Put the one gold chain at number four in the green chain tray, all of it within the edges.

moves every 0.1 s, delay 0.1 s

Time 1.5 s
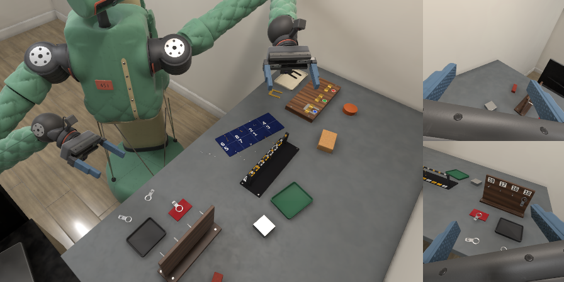C551 R431670363587526459472458414110e274715374 L555619391501516401400505500110e568619570

R499499501 L499498501
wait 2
L498499501
Re499500503 Le506502496
hold
R499499501e499498504 Le506501496
Re498498504 Le507501496
Re498497505 Le507500496
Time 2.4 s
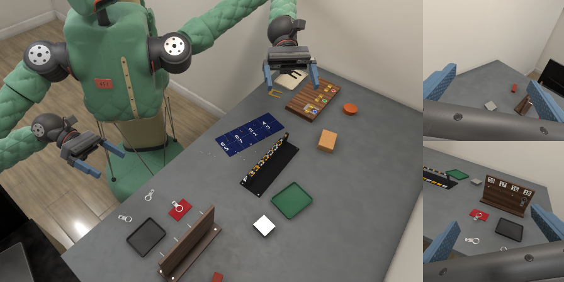C551 R431670363587526459472458414110e273714375 L555619391501516401400505500110e569619570

Re498498506 Le507500496
Re498497506 L499499501e507500496
Re498496506 Le507500496
Re498496507 Le508500496
Re497495508 Le508499496
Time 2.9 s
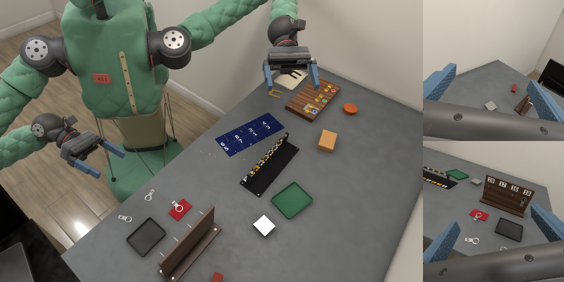C551 R431669363587526459472458414110e271711379 L555619391501516401400505500110e572618570

R499500501e497495509 Le508499496
Re497494509 Le507499496
Re497494509 Le507498496
Re497493510 Le507498496
Re497492511 Le507498496
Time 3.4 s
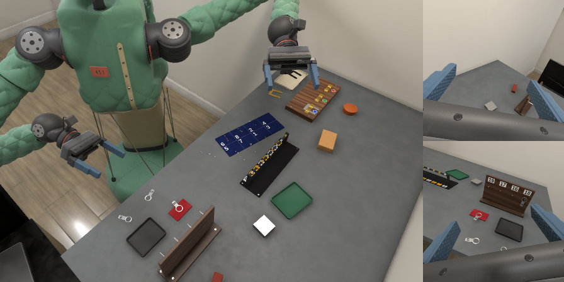C551 R431670363587526459472458414110e270709383 L555619391501516401400505500110e574617570

Re497491511 Le507497496
Re496491511 Le506496496
Re497491511 Le506496496
Re497490511 Le506495496
Re497490511 L499499501e505495497
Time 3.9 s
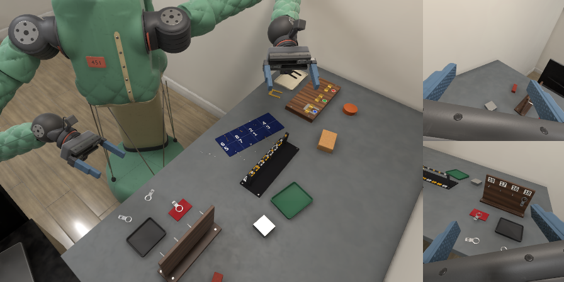C551 R431670363587526459472458414110e267703391 L555619391501516401400505500110e577615569

Re498490511 Le505495497
Re498490511 Le504495497
Re498489511 Le504494497
Re498489511 Le504494497
Re498489510 Le504494497
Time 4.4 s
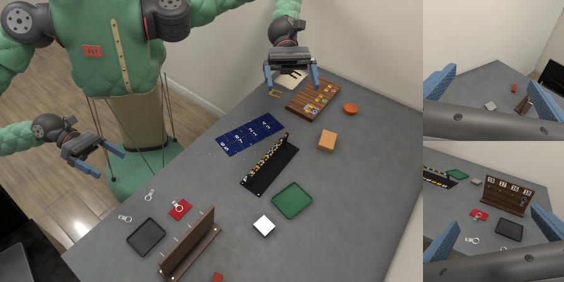C551 R431670363587526459472458414110e266698396 L555619391501516401400505500110e578613569

Re498489510 Le503495497
Re499488510 L498498501e503495497
Re499488510 Le503494497
Re499488509 Le503494497
Re499488509 Le503494497
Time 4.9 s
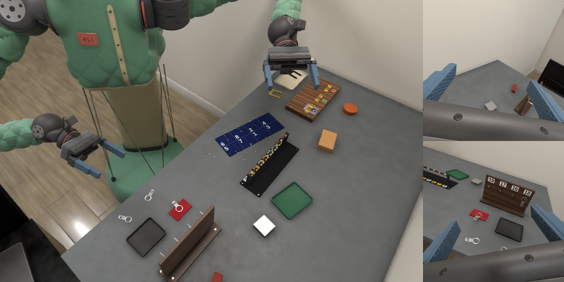C551 R431670363587526459472458414110e264692402 L555619391501516401400505500110e578610569

Re499487509 Le502494497
Re500487509 Le502494497
R499498501e500487509 Le502494497
Re500487509 Le501494497
Re500486509 Le501494497
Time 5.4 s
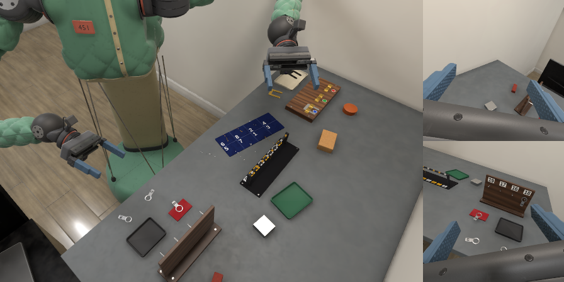C551 R431670363587526459472458414110e263683409 L555619391501516401400505500110e578607569

Re500486509 Le501494497
Re500485509 Le501493497
Re501486508 Le500494497
Re501486508 Le500494497
Re501486508 Le500494497
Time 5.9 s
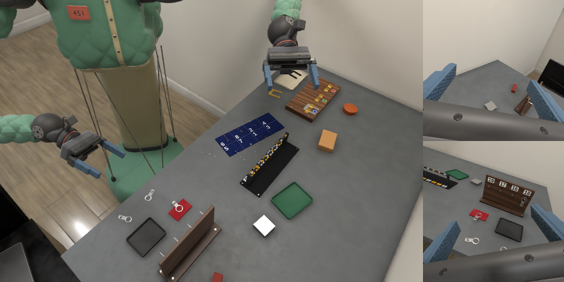C551 R431670363587526459472458414110e262676414 L555619391501516401400505500110e577604569

Re501485507 Le499494498
Re501486507 Le499495498
Re502489506 Le499496498
R499498501e502491506 Le500496497
Re503493506 Le500496497
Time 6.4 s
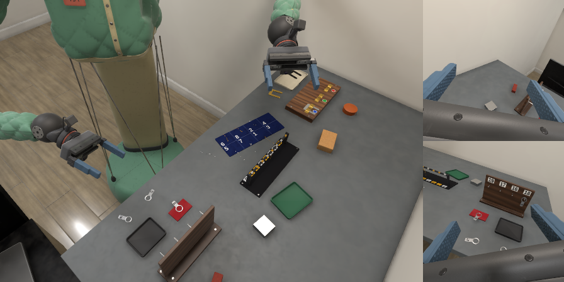C551 R431670363587526459472458414110e262670418 L555619391501516401400505500110e576602569

Re503494506 L498497501e500496497
Re503494505 Le500496497
Re503495504 Le500497498
Re502495503 Le500498498
hold
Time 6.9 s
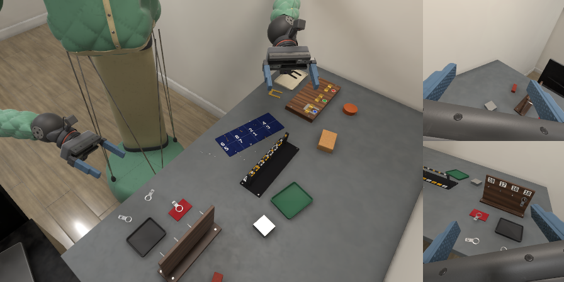C551 R431670363587526459472458414110e263666422 L555619391501516401400505500110e575601569

Re502496502 Le501497497
hold
Re502497501 Le501498498
R499499501
hold
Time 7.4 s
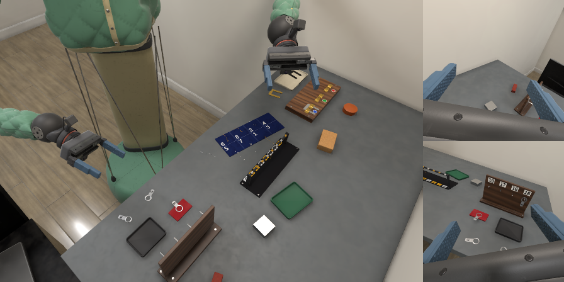C551 R431670363587526459472458414110e264665424 L555619391501516401400505500110e575600569

hold
hold
L498507504502498501493
L496517508505496502477
L494530512509494503500
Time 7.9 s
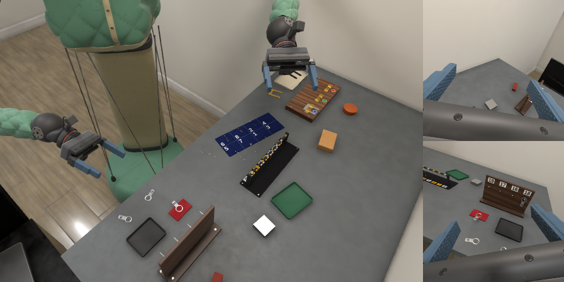C551 R431670363587526459472458414110e264665424 L555622392503518402400504498104e574600570

L493542515512491505477e502498498
L493549517513490506500e501503496
L493549518513489505483e503504495
L492550518514488505500e507503490
L492549518514488505482e516491480
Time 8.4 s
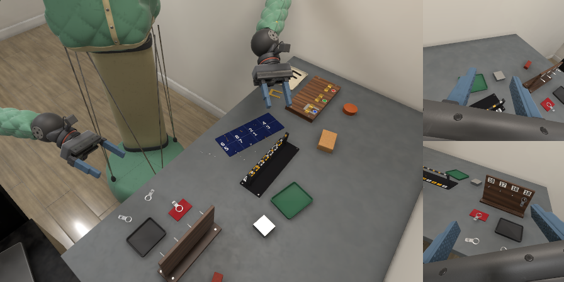C551 R431670363587526459472458414110e264664424 L552646400517540410402497481053e574601570

L493552518514488505500e527475468
L495552516513488505487e535466454
L497547512512489504500e536466443
L498544509511490503500e537464431
L500541507509491502500e534465425
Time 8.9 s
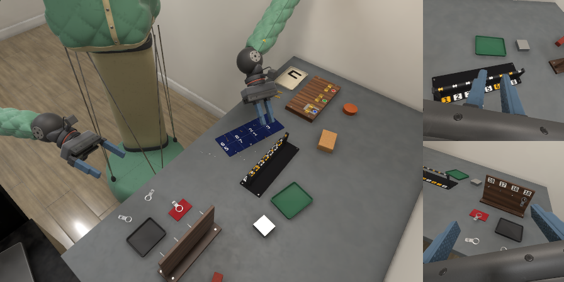C551 R431670363587526459472458414110e264664424 L550673408530561427409496459022e586590552

L501543505509491502500e530471418
L502541502508491502500e522483421
L502535500507493502500e514492435
L503527499505495502500
L502517500504496501500
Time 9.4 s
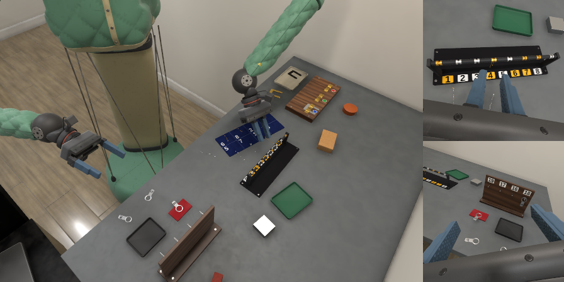C551 R431670363587527459472458414110e264664424 L552695409537571441416499446022e599578515

L500508500
L499502500
hold
hold
hold
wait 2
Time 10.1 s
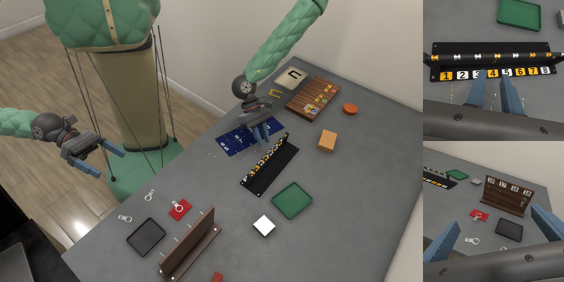C551 R431669363587526459472458414110e263664424 L552699408539573443417500444022e600578507

L499497502
hold
hold
hold
L501503497
L504509493e500502485
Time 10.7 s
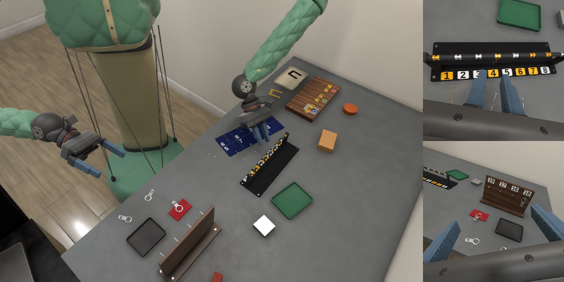C551 R431669363587526459472458414110e264664424 L552699409539573443417500444022e600578507

L506513491e500506483
L507514491e501506483
L507513490500500501500e500506484
L505510491e500506487
L503508494e500506489
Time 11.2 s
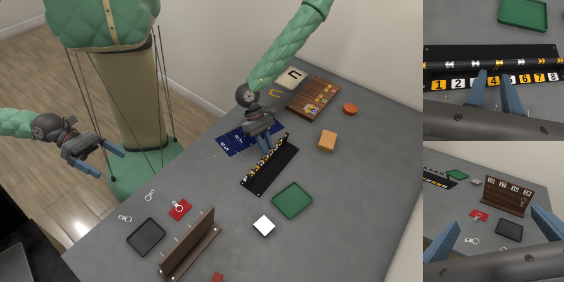C551 R431669363587526459472458414110e264664424 L556706403538573444417500444022e600580500

L503505496e499506490
L502504497e499506493
L501502497
hold
hold
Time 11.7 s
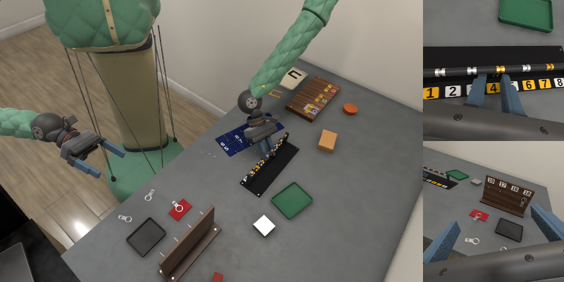C551 R431669363587526459472458414110e263664424 L557710401538573444417500444022e600583497

L499498501500500499478
hold
hold
hold
hold
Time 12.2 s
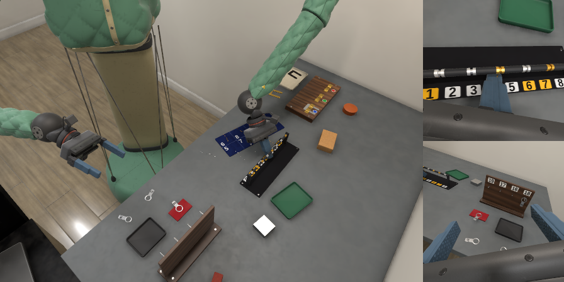C551 R431669363587526459472458414110e264664424 L558710401538573444417500444000e600583497

hold
hold
L495498504
L490497508
L487497511
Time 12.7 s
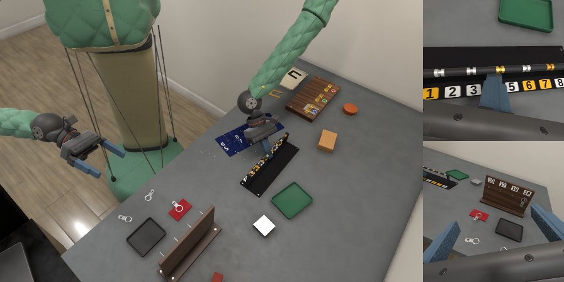C551 R431669363587526459472458414110e264664424 L557710401538573444417500444000e600583497

L487496511
L485493512
L485488513
L486479512
L489469509
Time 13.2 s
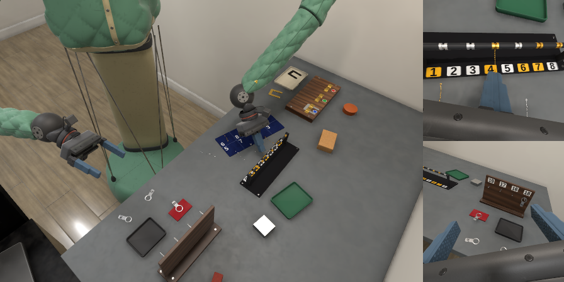C551 R431669363587526459472458414110e264664424 L550707407538573444417500444000e600583499

L497462502500500501500
L505459496501501501500
L510465492
L512473490500501500500
L510483491500501500500
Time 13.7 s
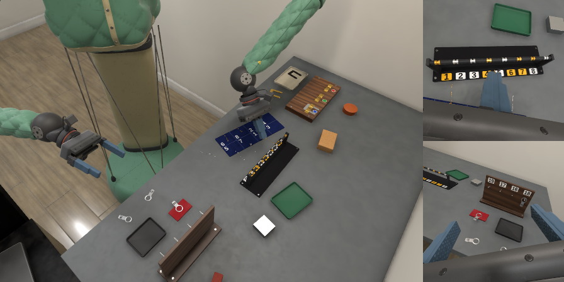C551 R431669363587526459472458414110e264664424 L550689407537574444417500445000e599575513

R499499500 L507488494
L502494498
hold
hold
hold
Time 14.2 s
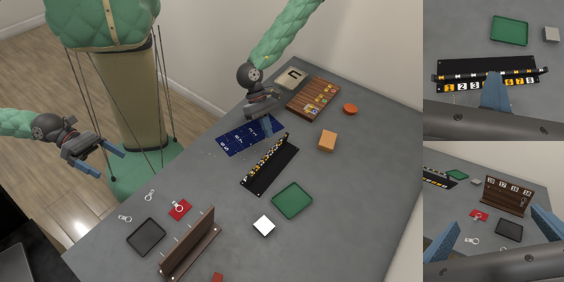C551 R431669363587526459472458414110e263664424 L553684404537574444416500445000e599574517

L502497493500501500500
L506496483
L511497471501502501500
L514499461502502501500
L517503454502503501500
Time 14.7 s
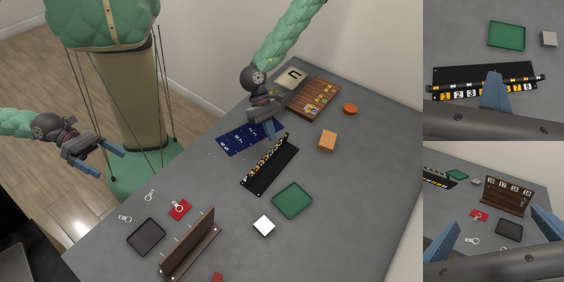C551 R431669363587526459472458414110e263664424 L556684397535575444415500447000e599574514

L517509453502503501500
L518513454502503501500
L517515456501502501500e502507457
L514518463501502501500e500507460
L513521467501502500500
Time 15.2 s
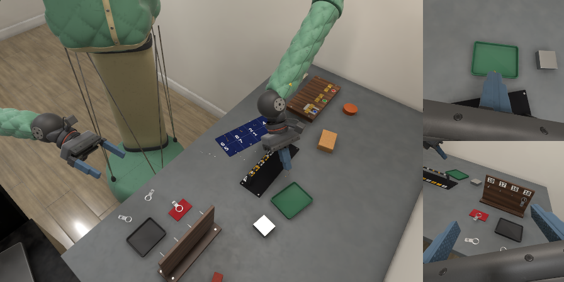C551 R431670363587527459472458414110e263664424 L566690373531578445413500451000e600579496

L508525478
L505526487500501500500
L502522493
L501517498
L499513500500500500500
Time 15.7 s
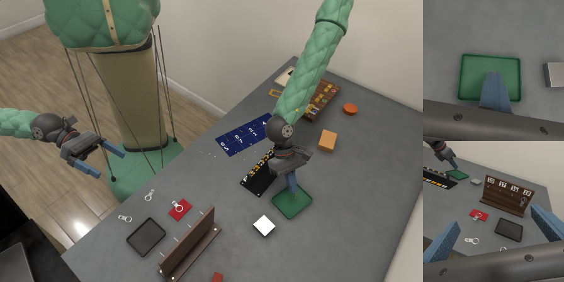C551 R431669363587526459472458414110e263664424 L570703360529579445412500453000e599584481

L499512501
L499509501
L499507501
L499503501
hold
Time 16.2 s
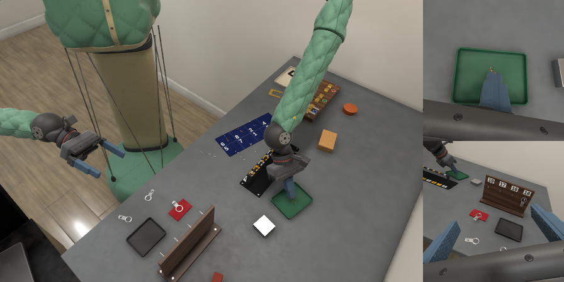C551 R431669363587526459472458414110e263664424 L570710360529579445412500453000e599587478

hold
hold
L500498501500500500540
L500498501500500500540
L499498501500500500540
L498498501500500500540
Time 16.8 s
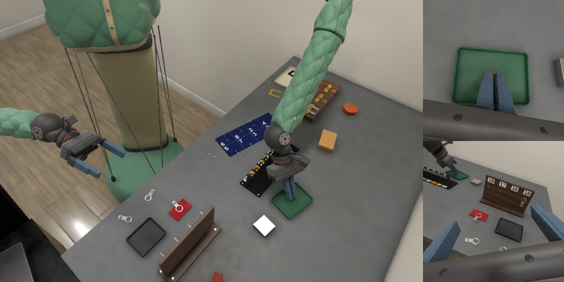C551 R431669363587526459472458414110e263664424 L570710360529579446412500453026e598587478

L499498501500500500519
hold
hold
L499493500
L499486500500500500504
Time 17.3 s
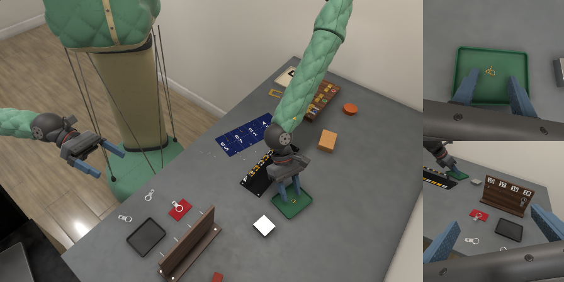C551 R431669363587526459472458414110e263664424 L570710360529579446412500453045e599586478

L498477502
L497469505500500500518
L494464509
L492463514500500499512
L492466515
